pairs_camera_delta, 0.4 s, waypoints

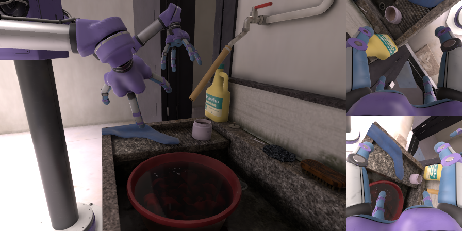R -124 -71 692, 5 35 93, 98 -18 2, 195, tips 0 -110 179, 109 0 179, 0 109 179, -109 0 179. L 48 -273 1063, 19 98 5, -89 20 -40, 195, tips 0 110 179, 110 0 179, 0 -110 179, -110 0 179. Camera 519, 0 -95 -31

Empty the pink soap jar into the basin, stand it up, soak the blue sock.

R: position x=+15 y=+10 z=+37 rotation rx=-0.1 ry=+7.2 rz=+4.1 grip=-22 thumb thumb_x=+0 thumb_y=+13 thumb_z=+0 index index_x=-14 index_y=+0 index_z=+0 middle middle_x=+0 middle_y=-14 middle_z=+0 ring ring_x=+14 ring_y=+0 ring_z=+0 | L: position x=+0 y=+0 z=+0
